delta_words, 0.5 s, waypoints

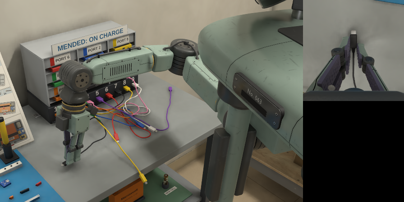R -216 700 840, -11 98 -14, -76 0 65, 12. Base. Camera 737, 1 52 85, 100 -2 0

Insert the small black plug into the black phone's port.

R right 42 up 84 away 54 cw 23 close 12 B500500500
